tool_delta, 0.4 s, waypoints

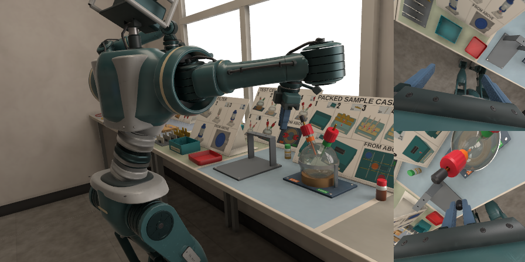R 273 241 1023, -14 97 21, -1 22 -98, 15. L -105 69 1374, 0 100 0, 72 0 -70, 110. Base. Camera 448, -2 23 97, 100 9 0

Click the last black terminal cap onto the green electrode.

R610583406513492500485 L500500500 B500500500
